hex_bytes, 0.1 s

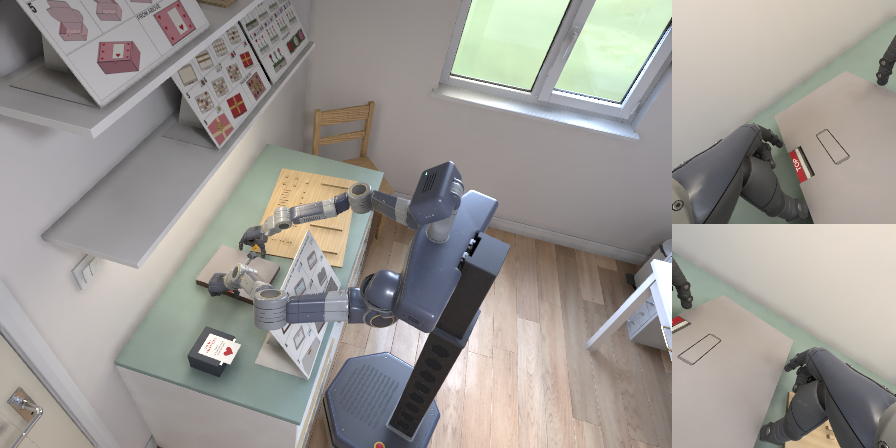R -210 1380 1193, -5 99 -11, -94 -1 34, 58, tips 17 -3 124, 16 96 126, 6 43 74, -10 40 66, -21 39 60. L -285 1380 991, 3 99 12, 94 1 -34, 58, tips 16 3 124, 15 -96 125, 6 -43 74, -10 -40 66, -21 -39 59. Base. Camera 1422, 7 70 71, 100 -9 0

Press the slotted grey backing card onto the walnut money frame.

8058037DD8008008006518008008008008008008008008008008008008008008008027FD7DA800800800667800800800800800800800800800800800800800800800800800800
